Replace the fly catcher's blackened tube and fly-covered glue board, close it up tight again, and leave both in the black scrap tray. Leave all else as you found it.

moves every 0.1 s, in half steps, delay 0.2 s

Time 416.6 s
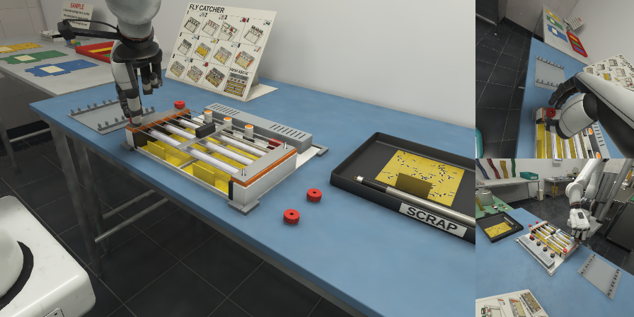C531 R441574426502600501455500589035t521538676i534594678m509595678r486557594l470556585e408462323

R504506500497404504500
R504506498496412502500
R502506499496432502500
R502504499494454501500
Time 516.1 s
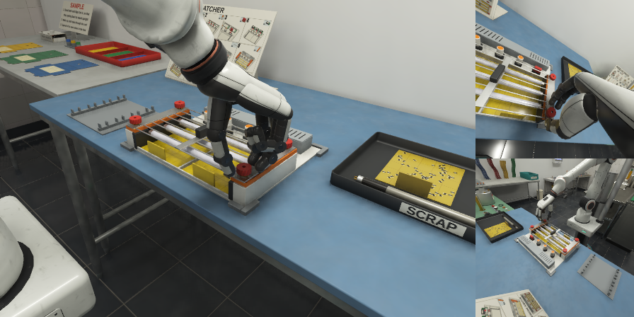C531 R504574372500600499585501553035t521538676i534595678m509595678r486557594l469556584e394463317

R502500499501462502500
R502500499503456501500
R500498500503448501500
R499498498501440502500
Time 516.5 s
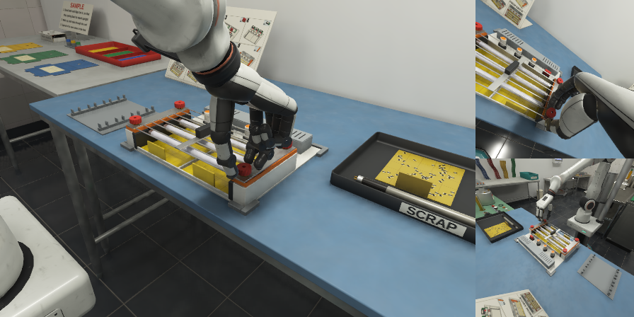C531 R504574372500600499568501573035t521538676i534595678m509595678r486557594l469556584e398462320

R501500497501430502500
R502502499502420504500
R502502499500410504500
R502504499500406504500
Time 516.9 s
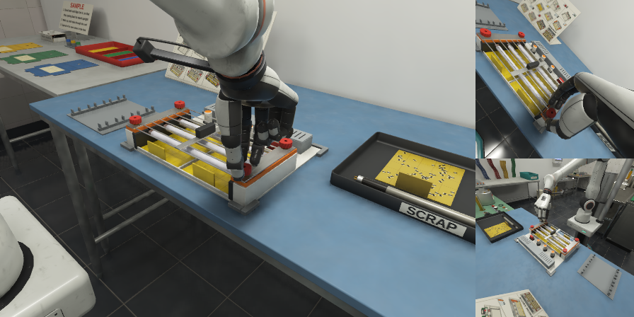C531 R504574372501600499529501596035t521538676i534595678m509595678r486557594l469556584e409462323

R501506497500406504500
R501508497498410505500
R502506499497432504500
R500504500497454504500
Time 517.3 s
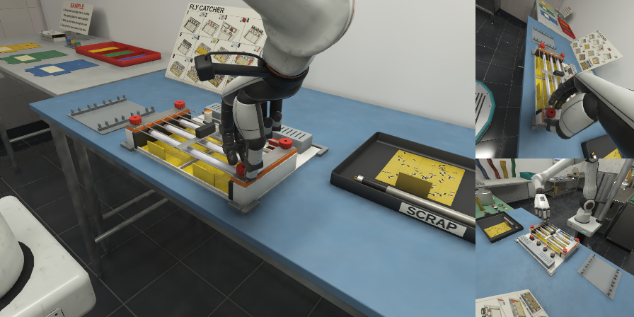C531 R505574372502600500460501591035t521538676i534595678m509595678r486557594l469556584e431465327

R499502498497476504500
hold
hold
Rt501501500i500499500m500499500
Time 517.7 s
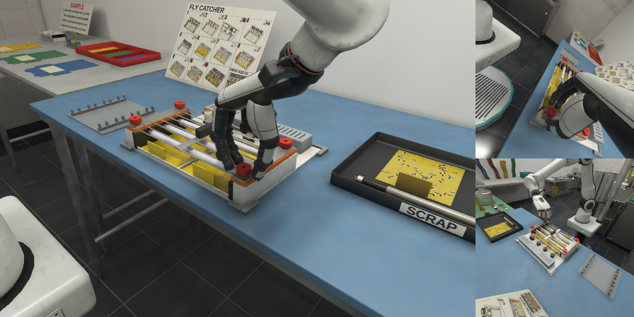C531 R505575372501600500428501570035t521538676i534595678m509595678r486557594l469556584e441468331

Rt501507500i500493500m500493500
Rt500511500i500489500m500488500
Rt500511500i500488500m500488500
Rt500500499i499500500m500500499
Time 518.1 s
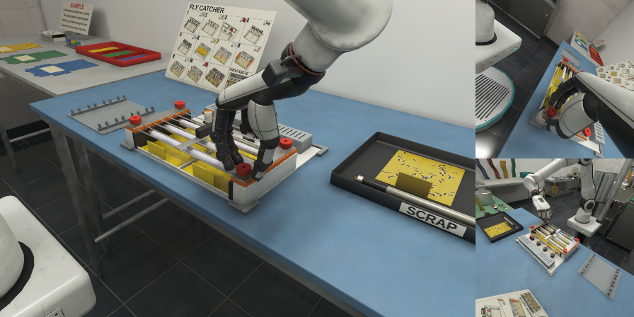C531 R505575372500600500428500570031t521540676i534593678m509593678r486557594l469556584e441469331

Rt501507497i499498498m499499497r500500498l501500498
Rt502515494i498495497m499495496r500500496l501501496
Rt502520494i498491497m499491497r500500496
Ri498491497r500500496l501501496
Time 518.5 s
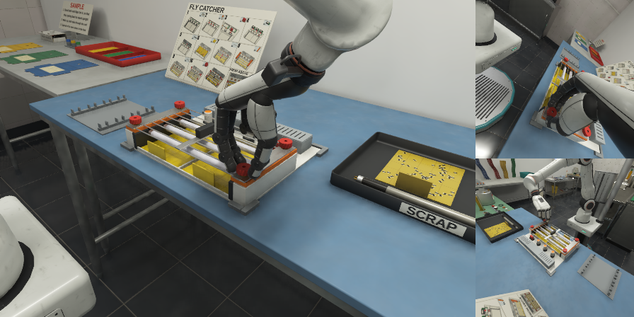C531 R505575372500600500428500570020t521546676i534587678m509587677r486557594l469556584e441469331

R497498499500514500500i498490497r500500496l501501497
R497498499499532498500m500492497r500500496l501501497
R497500499499558498500r500501496l500501497
R497500499501580497500r500501496l500500497
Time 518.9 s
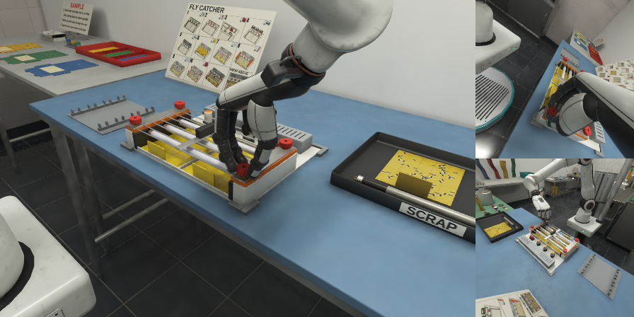C531 R505575372500600500431500572017t521548675i533587677m508585677r486557588l470557579e441468330

R497498499501590497500t501519494m500493497r499501496l500501497
R496498500501588497500
R496500500501582497500r499501497l500501497
R498500501500580496500
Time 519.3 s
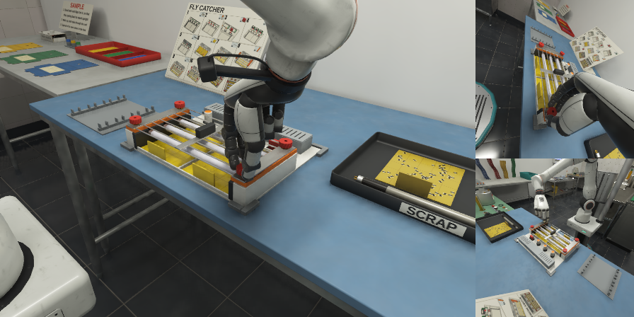C531 R505575372499600499479501598017t522548676i533586677m508585677r486558583l470558575e427464326

R498500501500572496500r500502498
R498500501500564496500
R498500501498556496500
R498500501498548496500
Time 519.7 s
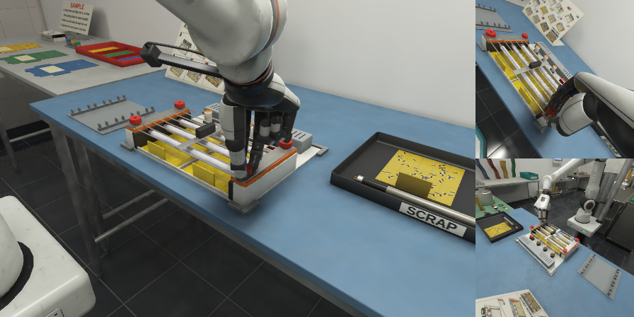C531 R504575372499600500537501593017t520547676i533585677m508585677r486559580l469559572e409462323

R498500501499542498500
R500500500499536498500
R500500500499532498500
R500500500498530496500
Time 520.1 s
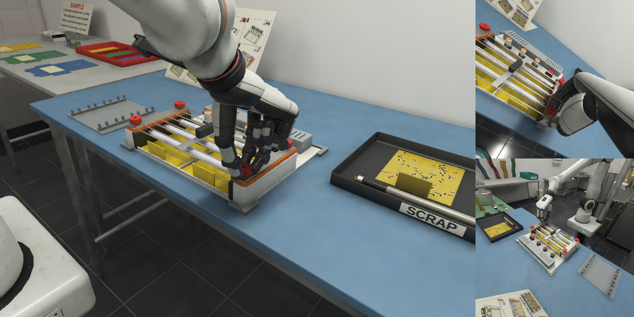C531 R504575372499600500569501572017t520547676i533586677m508585677r486560580l469559572e399462320

R500500500497526499500
R500500500497524499500
R500500500499522498500
R500500500499522498500
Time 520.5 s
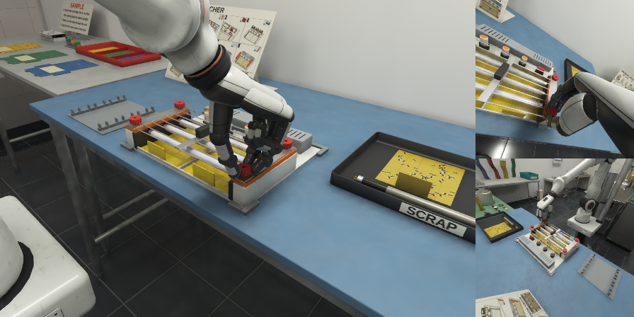C531 R504575372499600500584501554017t521548676i533586677m508585677r486560580l469559572e395463318

R500500500500522500500
R502500499500522500500
R502500499498522501500
R500500500498524501500
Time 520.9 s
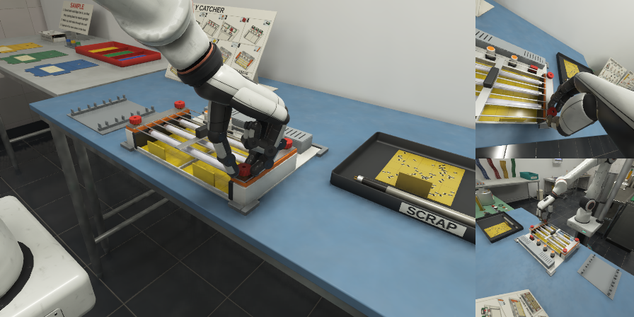C531 R504575372500600500592500539017t521547676i533586677m508585677r486560580l469559572e393463316

R502500499500528500500
R502500499499532498500
R500500500497536499500
R502500499498544501500
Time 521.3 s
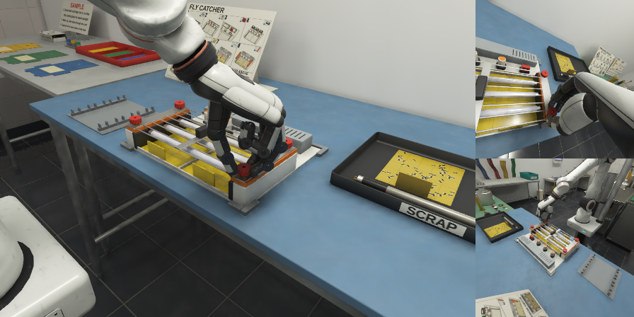C531 R504575372499600500598501521017t521547676i533586677m508585677r486560580l469559572e394463315

R502500499500556500500
R502500499499570498500
R502498499497582499500
R504498500498590501500
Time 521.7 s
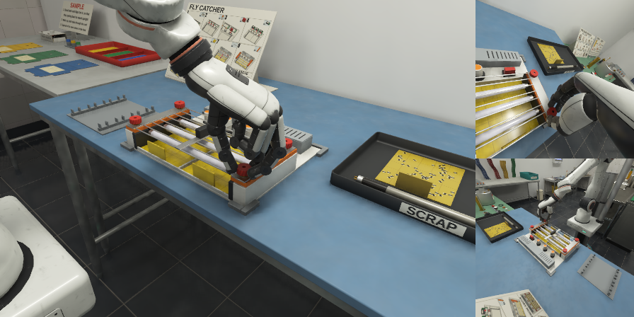C531 R504575373499600501599501488017t521547676i533586677m508585677r486560580l469559572e399463316

R504498500498592501500
R504498498496594502500
R504498498497596504500
R502500499499600503500
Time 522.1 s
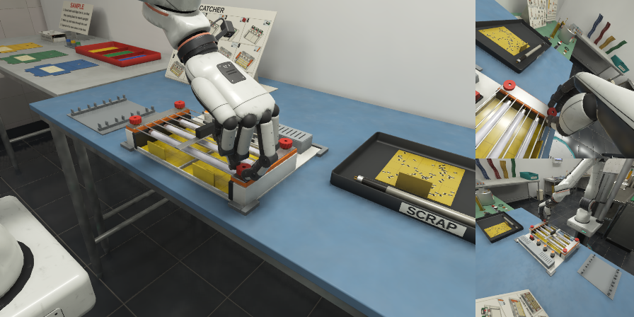C531 R504575373501600501570501429017t520547676i533585677m508584677r486560580l469559572e413462328

R502498499498598501500
R502498499499598503500
R501498497501598502500
R501498497501596502500t505520494r500501499
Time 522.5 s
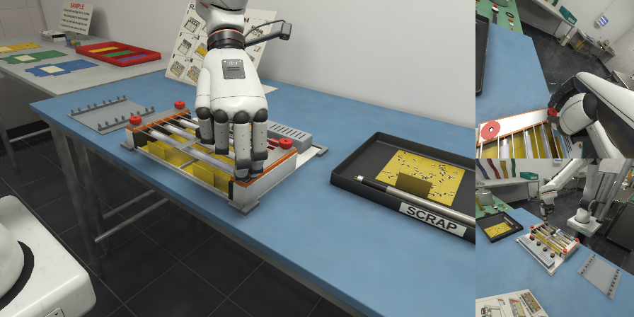C531 R504576373501600500504500400017t519547676i533585677m508585677r486560580l469559572e429467342

R501498497501596502500
R499498498503598501500
R499498498504596500500t509519494
R499498498505588502500
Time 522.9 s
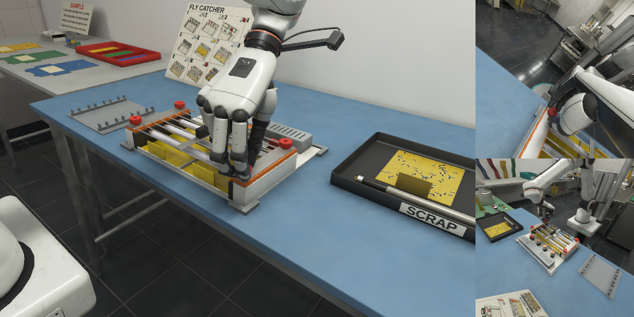C531 R505576373501600499437500423017t516548675i533585677m509586677r486561579l469559572e443473347

R500498500504568503500
R499498498503546501500t513519494
R499498498504524500500
R499496498504510500500
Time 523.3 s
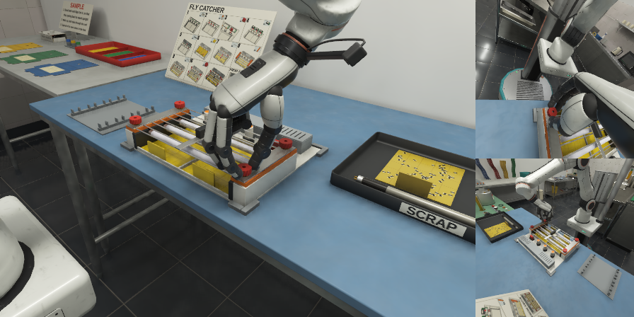C531 R505576373500600498403500476016t514548675i534585677m509586677r486561579l469559572e450475344

R497498499500496500500t516519494
hold
hold
Rt507519494
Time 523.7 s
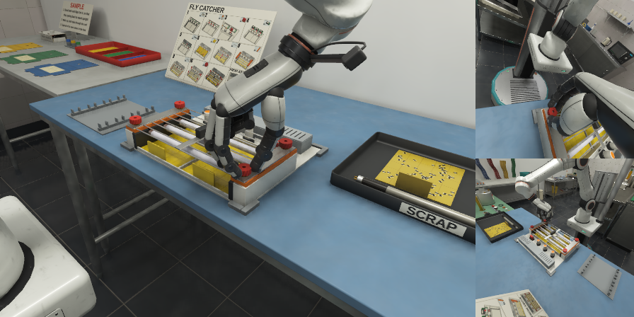C531 R505576372500600498401500484016t519548675i534585677m508586677r486561579l469559572e450475343

hold
Rt504510497i499495498m500495498
R497498499500500500500t500501500i500499500m500499500
Rt500499500i500501500m500501500
Rt501499500i500502500m500502500
Rt501499500i500503500m500502500
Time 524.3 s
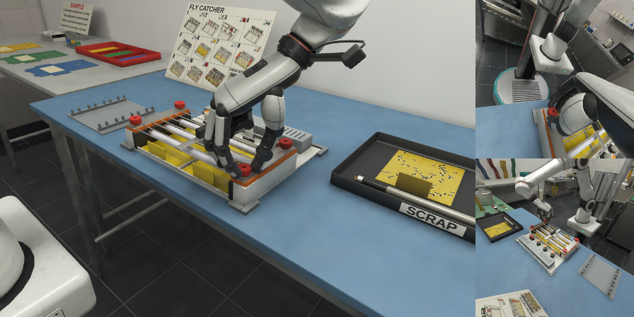C531 R505576372500600498402500483018t520547676i534585677m508587678r486561579l469559572e450475343

Rt501498500i500503500m500503500
R499494498502496499500t501491500i500509500m500509500r500499502l500499502
R499484498500490500500t501485500i500514500m500514500r500497509l501497507
R496466497500478500500t500482501i500517501m500517501r500499507l500498505
R493446492500460500500t500487501i500513501m500512501r500499504l501498508
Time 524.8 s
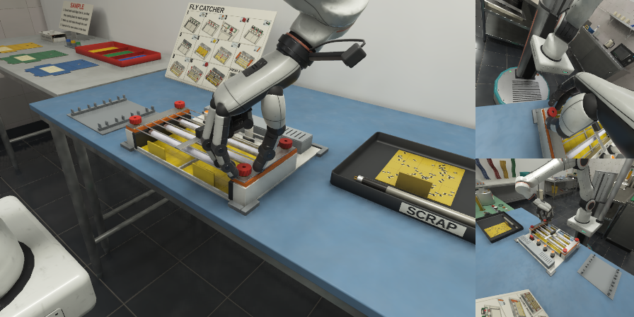C531 R505575372501600498402500480033t521540676i534593677m508594677r486560581l469558573e450475343

R487430484500446500500r500500503
R478426478500438500500l501499506
R475422471498432501500t500499500r500500503l500500503
R471422468496430502500r500500503
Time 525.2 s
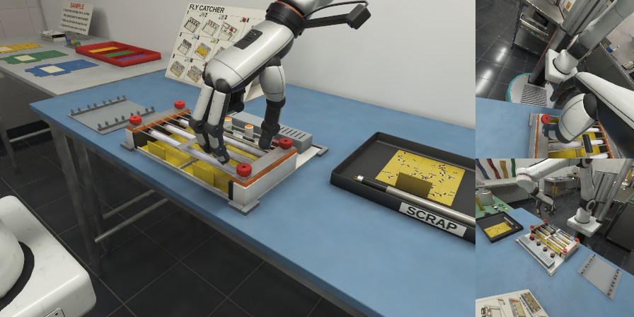C531 R503563370501600500413501450063t521524677i534609678m508609678r486558588l470555582e444472343

R472428470496434500500r500500503
R476438472496444500500l501500500
R483454477496458502500r500499502
R490472485496474502500
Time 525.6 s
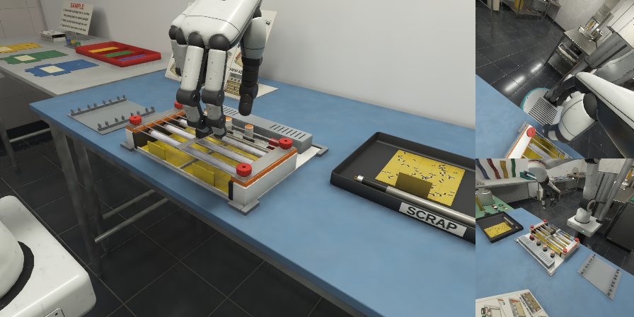C531 R497546364502600501449502414064t521524677i534609678m508609678r486558592l469555584e428465337

R493484492496484502500
R495494496498494501500
hold
hold
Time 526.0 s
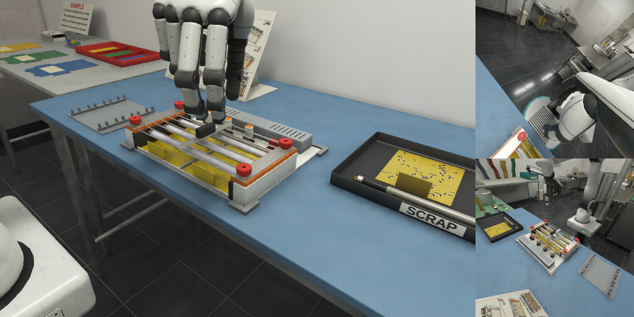C531 R495541361501600500466500406064t521524677i534609678m508609678r486557594l470555584e420463332

hold
hold
hold
hold
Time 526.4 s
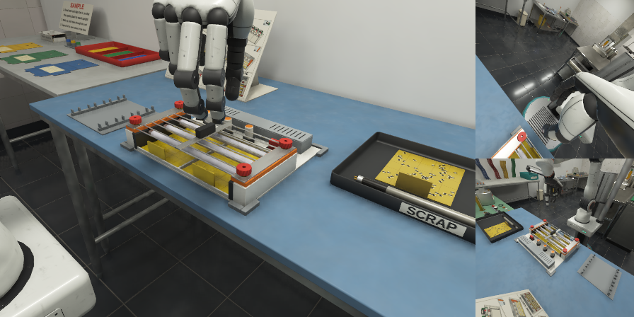C531 R495541361501600500466500406064t521524677i534609678m508609678r486557594l470555584e420463332

hold
hold
hold
hold
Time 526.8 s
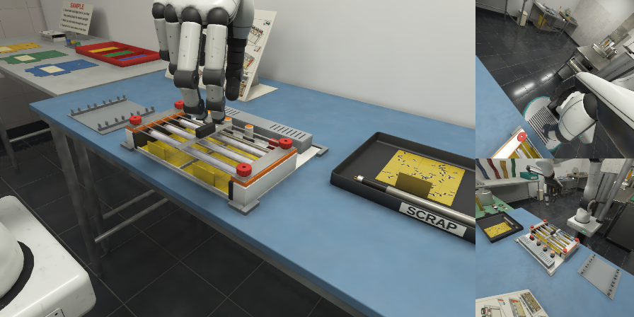C531 R495541361501600500466500406064t521524677i534609678m508609678r486557594l470555584e420463332

hold
hold
hold
hold
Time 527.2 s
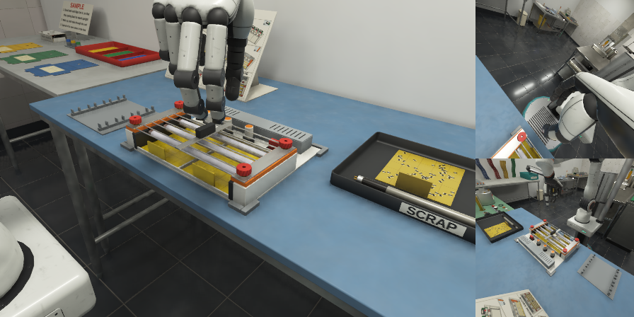C531 R495541361501600500466500406064t521524677i534609678m508609678r486557594l470555584e420463332

done
